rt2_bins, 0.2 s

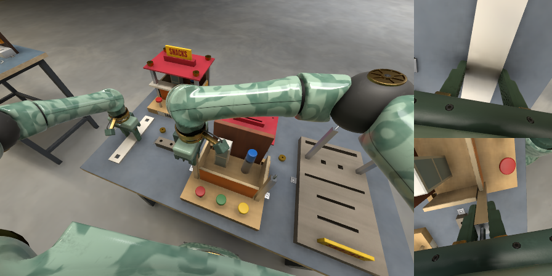R 371 97 167, 0 0 -100, -98 17 0, 15. L 510 428 13, 0 0 -100, 16 99 0, 51. Base. Camera 146 14 585, 59 12 -80, 19 -98 0

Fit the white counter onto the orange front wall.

0 128 128 129 128 129 128 182 128 128 128 128 128 128 160 128 128 128
